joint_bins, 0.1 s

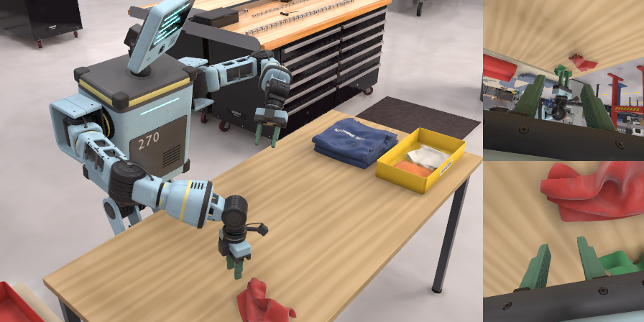R joints 98 17 -104 55 -86 78 -32, 597 -178 121, -1 -5 -100, 93 -36 1, 38. L joints 108 82 -95 128 -66 48 149, 384 232 299, 27 -69 -67, 93 36 0, 50. Torso joints 504. Base. Camera 1349 -973 1138, -57 64 -51, 75 66 -2

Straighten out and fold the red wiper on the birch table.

124 126 129 119 129 125 136 87 128 128 128 128 128 128 128 116 128 128 128 128
